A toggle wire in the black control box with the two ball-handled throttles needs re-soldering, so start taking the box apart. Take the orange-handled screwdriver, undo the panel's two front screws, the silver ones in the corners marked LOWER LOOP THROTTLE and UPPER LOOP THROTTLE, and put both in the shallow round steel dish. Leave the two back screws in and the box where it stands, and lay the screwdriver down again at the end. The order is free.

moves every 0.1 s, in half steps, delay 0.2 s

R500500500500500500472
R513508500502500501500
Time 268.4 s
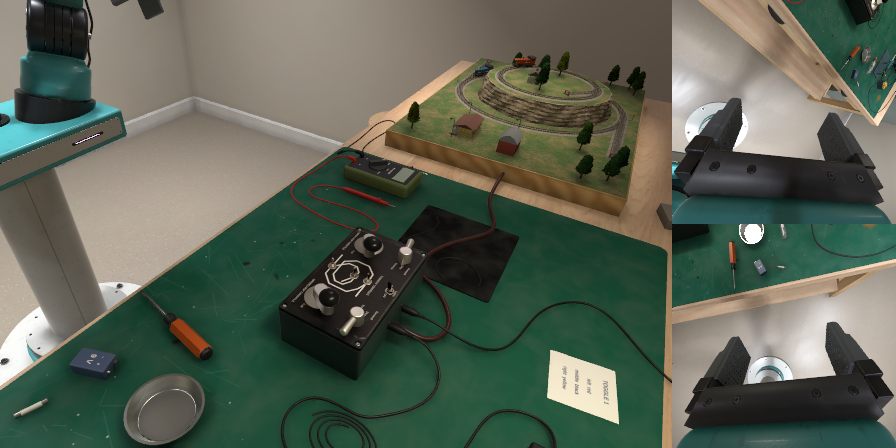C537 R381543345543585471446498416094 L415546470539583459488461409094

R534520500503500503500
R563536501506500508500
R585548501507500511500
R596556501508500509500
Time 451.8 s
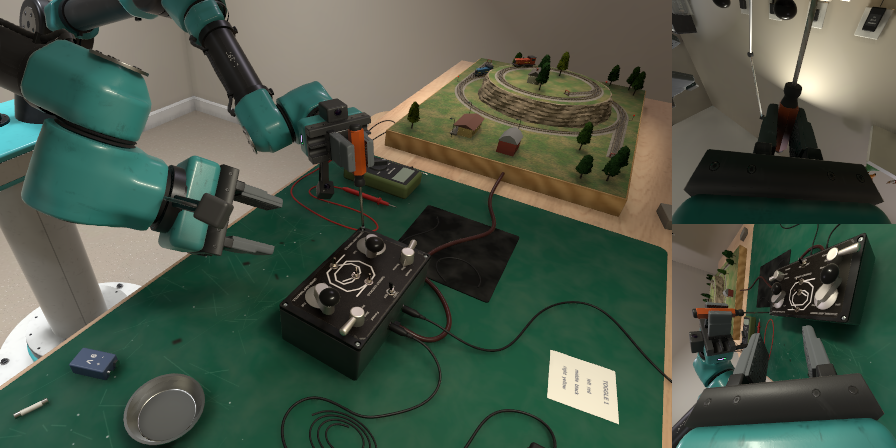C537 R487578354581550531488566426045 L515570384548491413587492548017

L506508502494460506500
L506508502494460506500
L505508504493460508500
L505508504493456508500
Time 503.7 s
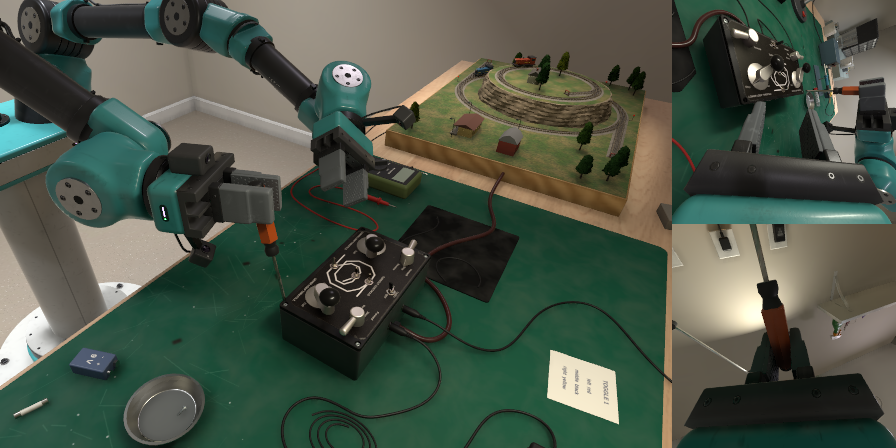C537 R490562345595495470531503595017 L510586386503540408438429467044

R496500492509550497500
R496500492510550495500
R495500494510552495500
R494502494510558495500
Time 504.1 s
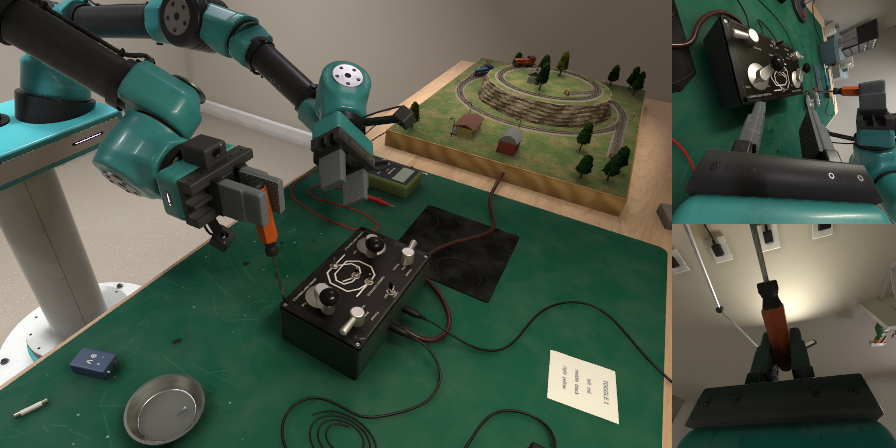C537 R489562343578495438562496578017 L510586386503540408438429467044

R492504493513564493500
R491506495513566493500
R492506498510556495500
R494506500508542496500
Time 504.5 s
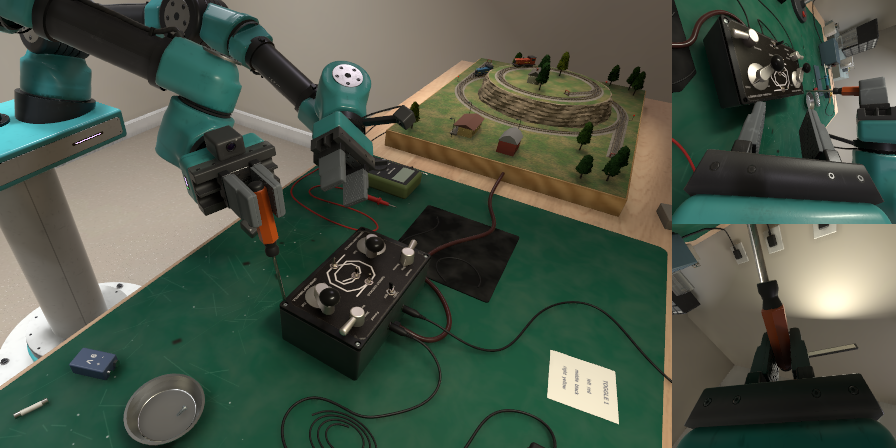C537 R487562342548498412587488547017 L510586386504540408438429467044

R494504498505524497500
hold
hold
hold
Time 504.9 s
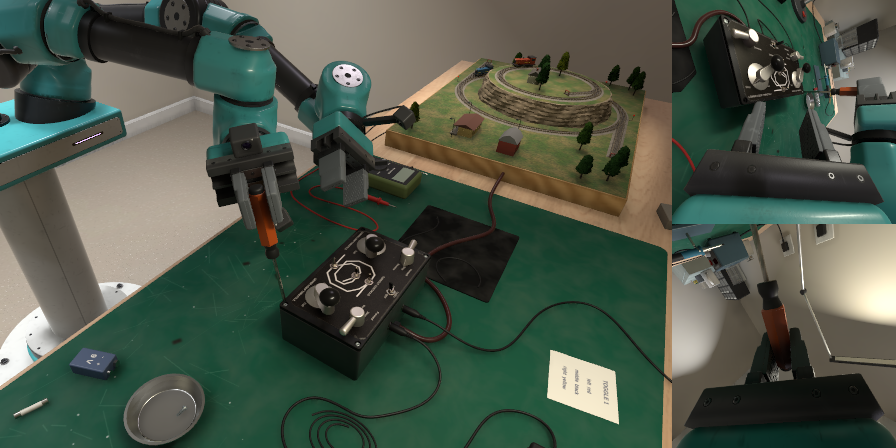C537 R486564342523502403596484523017 L510586386503540408438429467044

R500506500
R501514498
R501512498
hold
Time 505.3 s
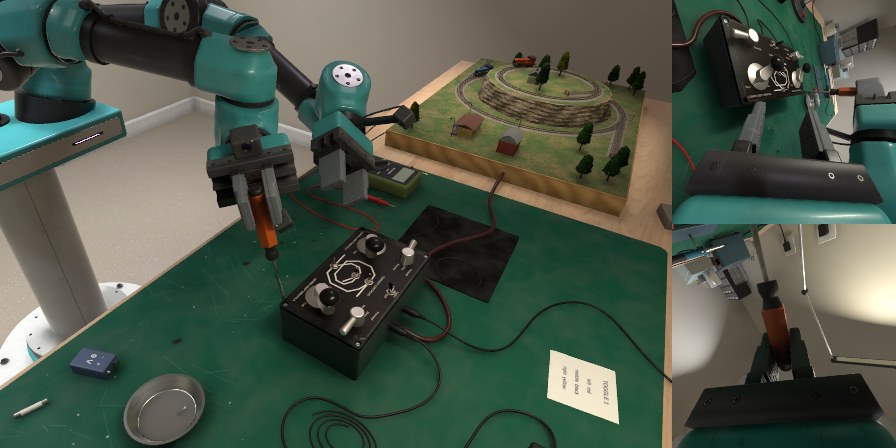C537 R486564342523502403596483523017 L510586386503540408438429467044

hold
L500500500
R503508499499494502500
R506508502497482503500
R508508500494464505500
R510508501490448505500
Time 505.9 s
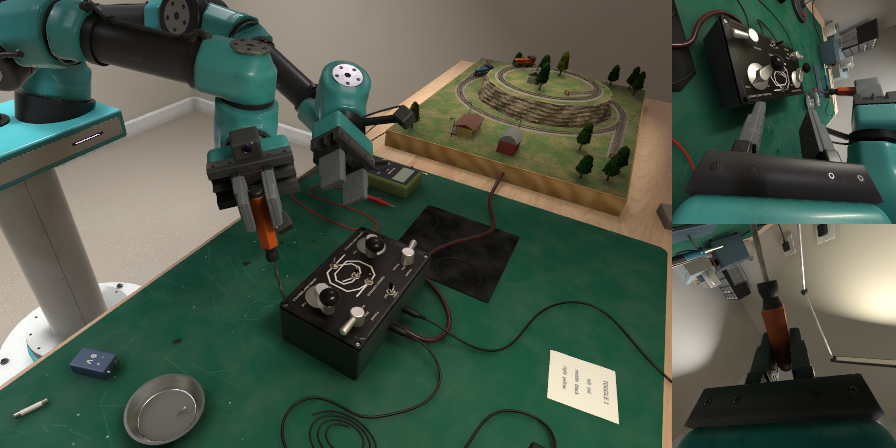C537 R487564342527501404595484526017 L510586386503540408438429467044

R510508503489440507500
R508508507489438509500
R508508509489440509500
R506508508489442507500
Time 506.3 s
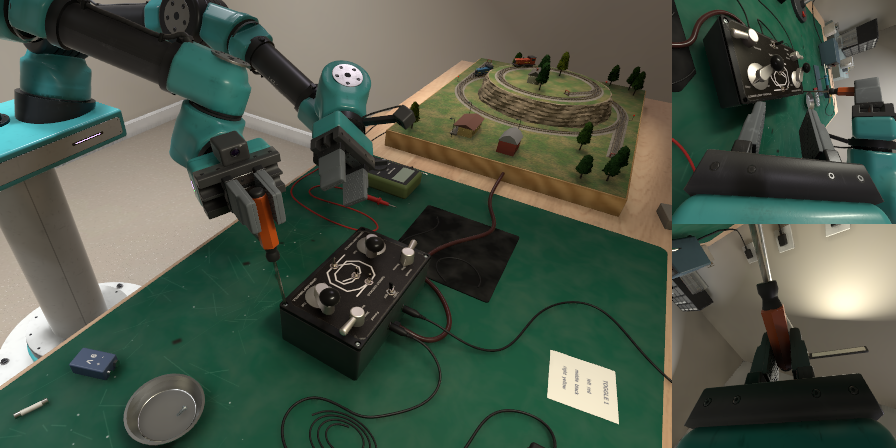C537 R489564343566495425575491566017 L510586386503540408438429467044

R506508508489446507500
R506508508491450508500
R504510508491452508500
R501510509491454508500
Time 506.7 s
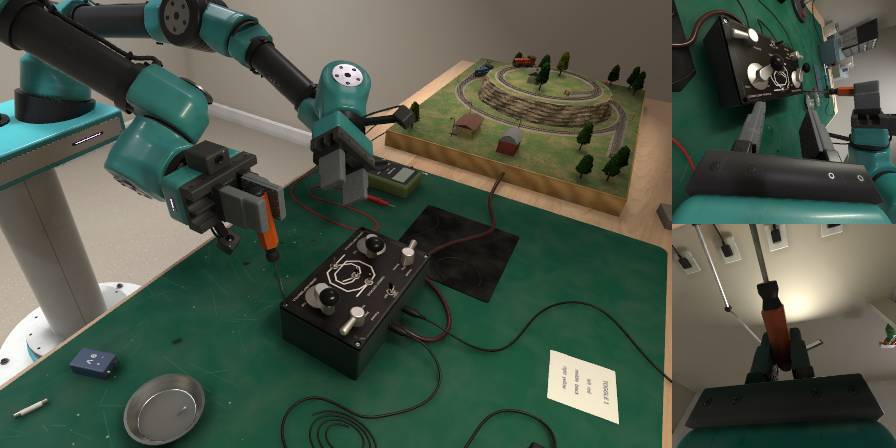C537 R490564344588494452548499588017 L510586386503540408438429467044

R501510509489454507500
R501510509489454507500
R501510509492454506500
R500508508492454506500
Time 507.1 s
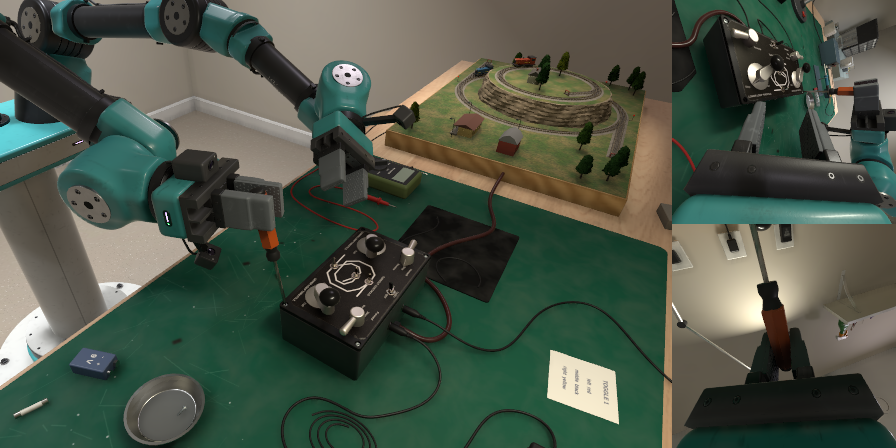C537 R490564346599495485516506599017 L510586386504540408438429467044

R500508508490454505500
R500510508490454505500
R498508508490452505500
R496510507490454505500
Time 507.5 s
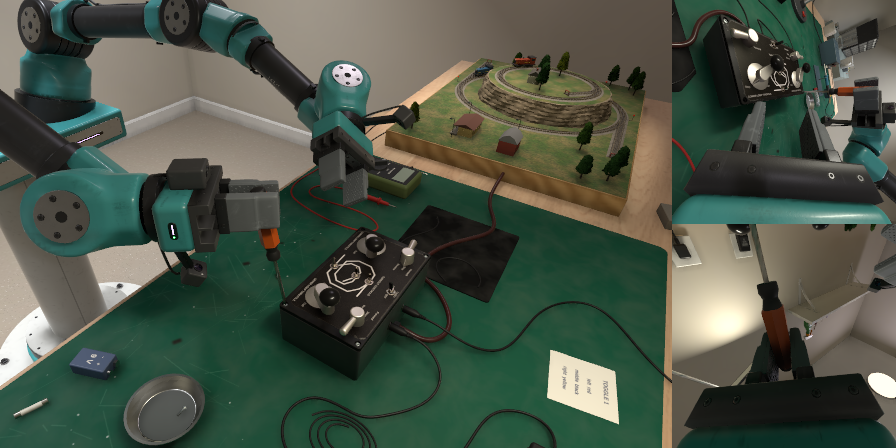C537 R490564348598499522478513597017 L510586386504540408438429467044

R496510507492462504500
R497510503495474503500
R497510501497486503500
hold
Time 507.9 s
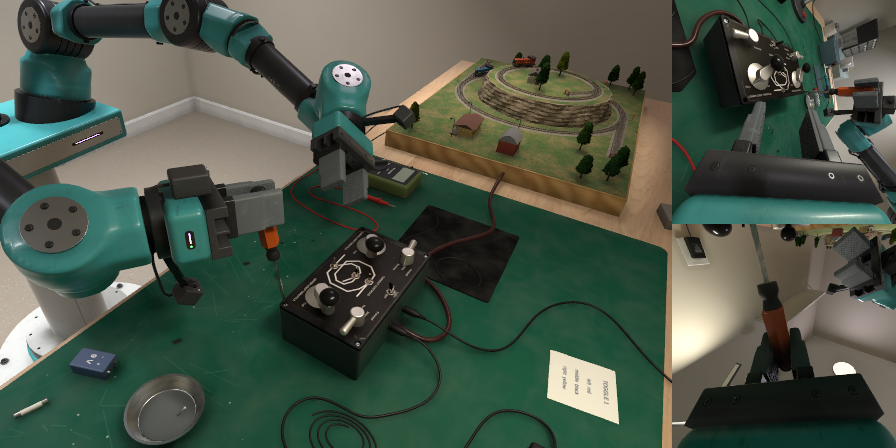C537 R490565349588503548453517586017 L510586386504540408438429467044

R500510500499500502500
hold
hold
R500498500
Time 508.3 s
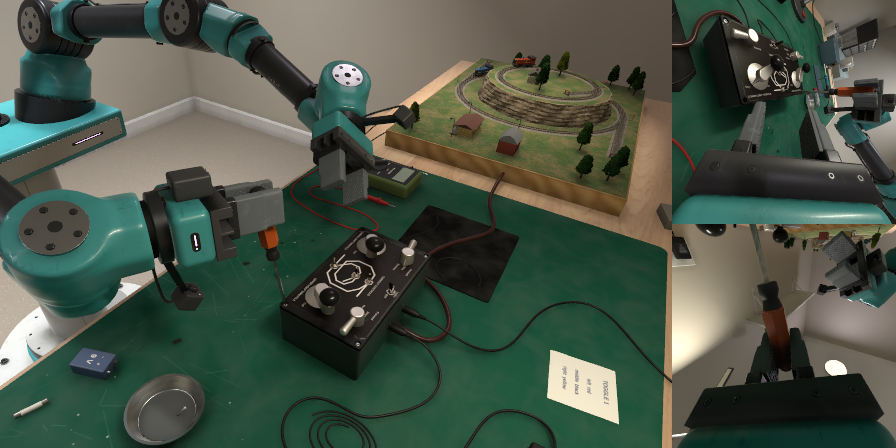C537 R490565349587504549451518585017 L510586386503540408438429467044

R502488501499502502500
R503484499502510501500
R503490497505522497500
R504496495506536495500
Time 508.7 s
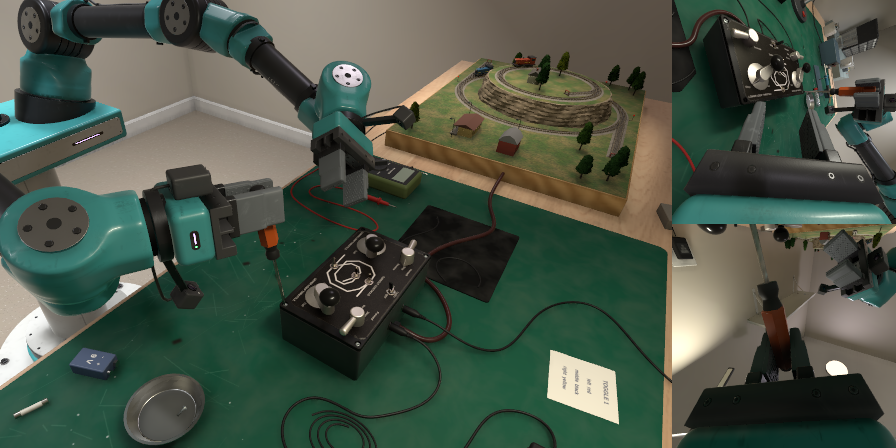C537 R490563349588504548452517586017 L510586386503540408438429467044

R504498493508544496500
R502500492507546498500
R500502492507546498500
R500500494509546497500
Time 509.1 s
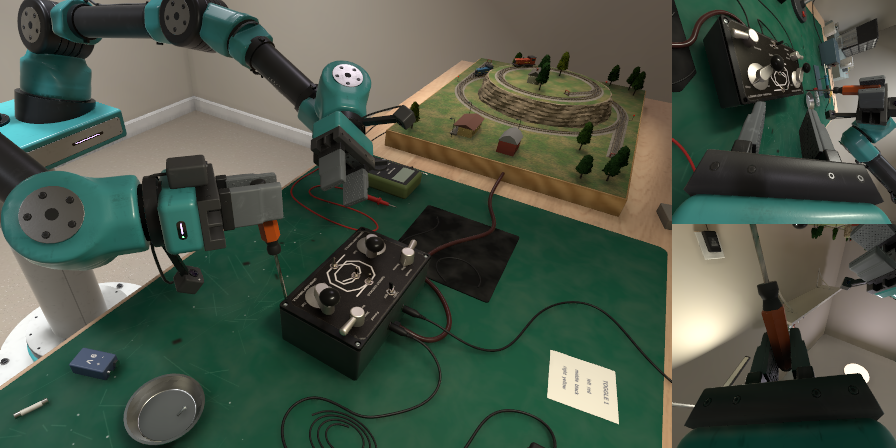C537 R491562347598499519482513597017 L510586386503540408438429467044

R502500494509546497500
R502500492507544498500
R500500494507544498500
R498500493508544496500
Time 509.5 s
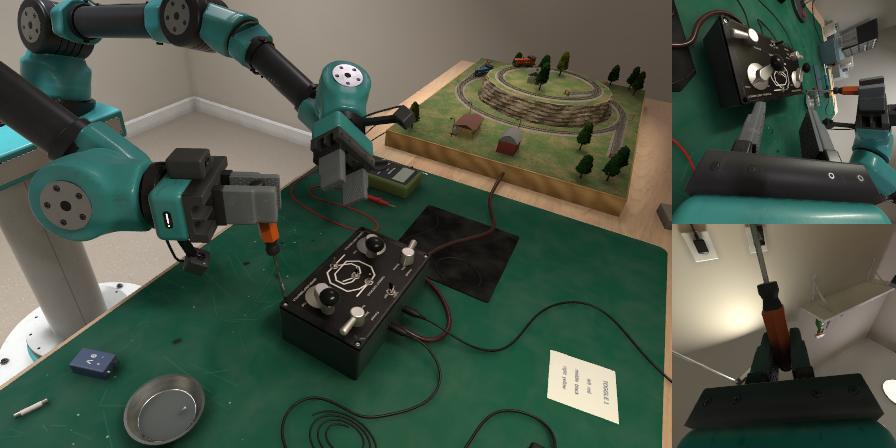C537 R490562346599496489511507599017 L510586386503540408438429467044

R498500493509544497500
R498500493509546497500
R498500493509548497500
R496500492510550495500
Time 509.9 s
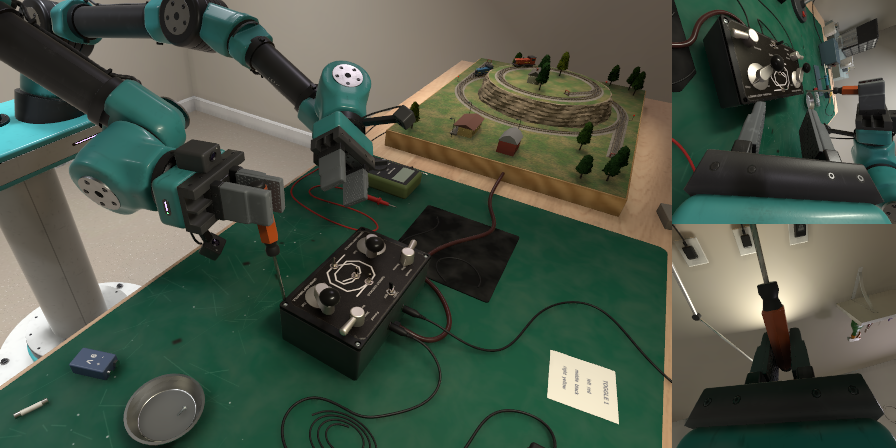C537 R490562344591495458542501591017 L510586386503540408438429467044

R496500492510552495500
R494502494510558495500
R492506493512564495500
R491506495513564493500
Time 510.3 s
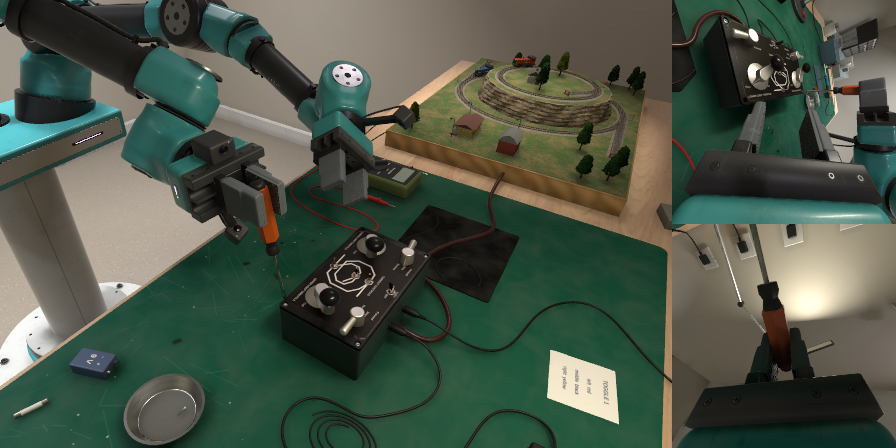C537 R489562342568496427573492568017 L510586386503540408438429467044

R492506498510556495500
R494506500508542496500
R494504498505526497500
hold
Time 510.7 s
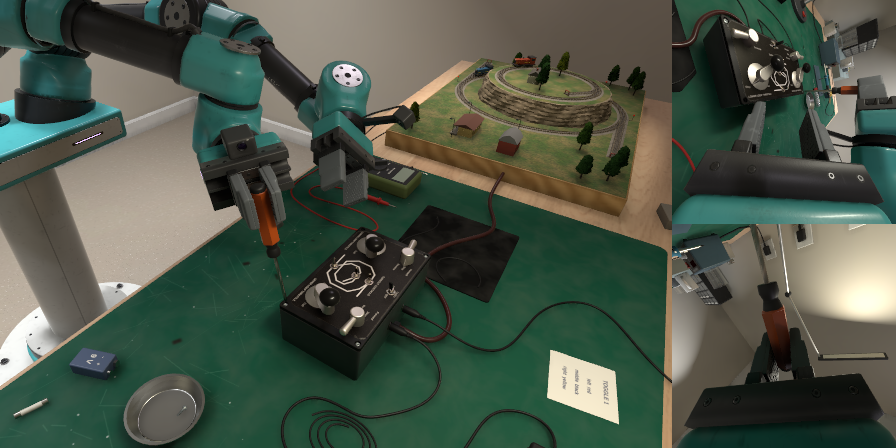C537 R487563342531501405594485530017 L510586386504540408438429467044

hold
hold
R500508500
R500516500
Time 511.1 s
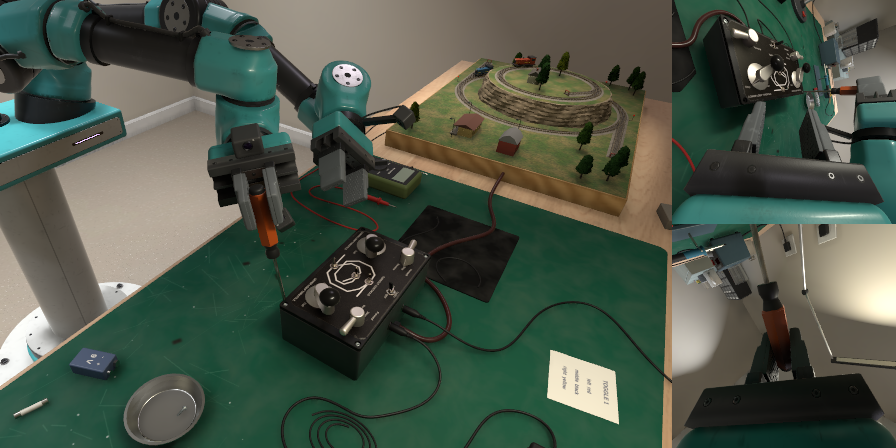C537 R487564341523503403596484522017 L510586386503540408438429467044

R500514500
hold
hold
R504510501497488501500
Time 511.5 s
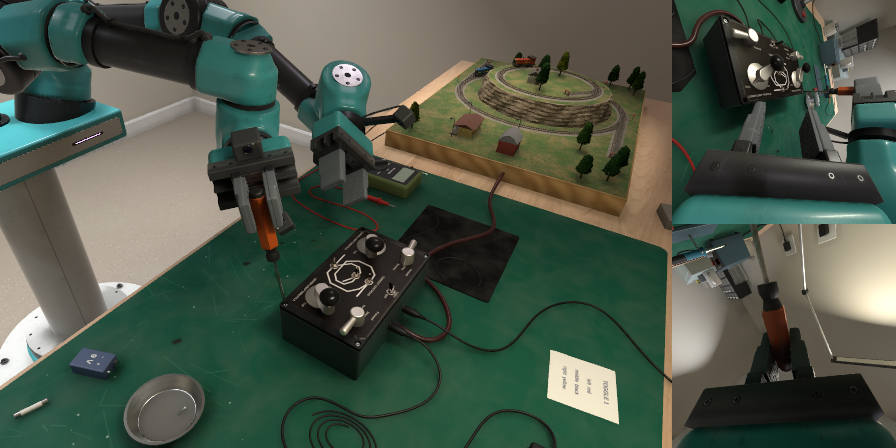C537 R487565341523502403596484523017 L510586386503540408438429467044

R506508502494472505500
R508508502492456506500
R510508503490444505500
R509508505489438507500
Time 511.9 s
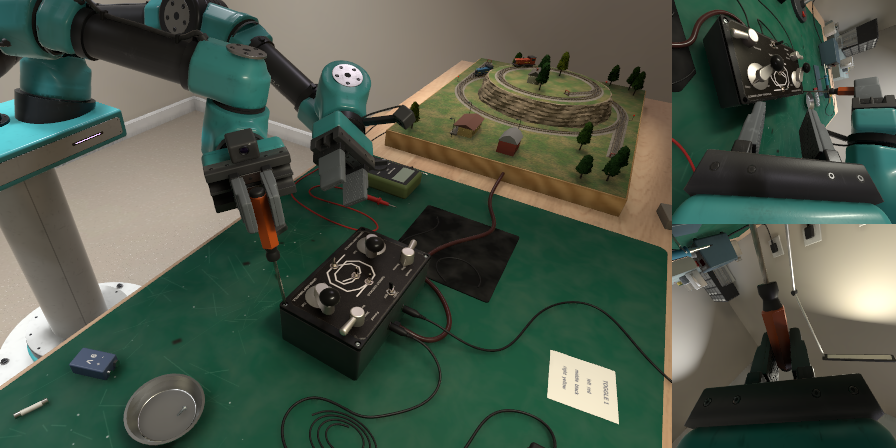C537 R487564342541498409590487541017 L510586386503540408438429467044

R508508507489438509500
R508510507489442509500
R506510508491444508500
R504510508491448508500
